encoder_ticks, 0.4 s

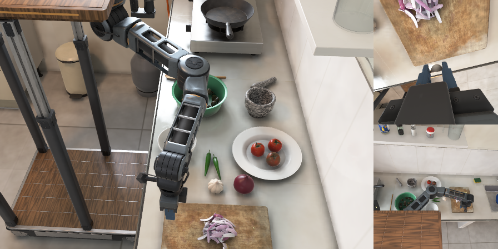R joints 33 85 92 71 94 86 82, 575 -606 124, -1 0 -100, -9 -100 0, 29. Torso joints 352. Camera 635 -1169 1091, -2 69 -72, 100 5 1
2419,3014,3096,2855,3116,3027,2977,29,352

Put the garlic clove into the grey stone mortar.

2420,3015,3104,2854,3113,3021,2977,27,379
